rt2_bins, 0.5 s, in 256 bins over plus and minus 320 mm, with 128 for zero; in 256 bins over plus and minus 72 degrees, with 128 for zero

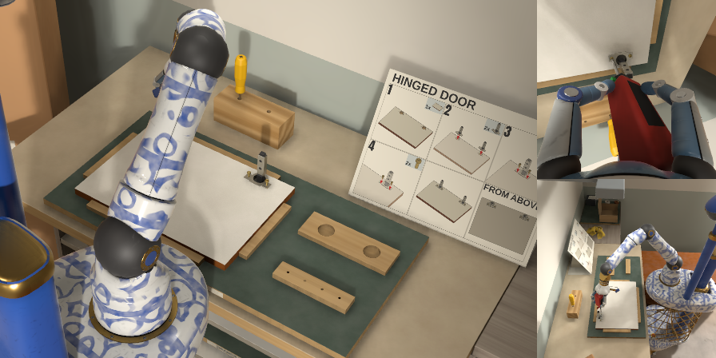R 511 328 175, 12 31 -94, 40 86 33, 43, tips 0 -27 145, 22 19 145, -28 14 145. Base. Camera -597 -817 1411, 57 46 -68, 65 -76 4

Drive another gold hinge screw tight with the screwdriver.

0 128 128 128 128 128 122 205 128 128 128 128 128 128 128 129 128 128 128 128
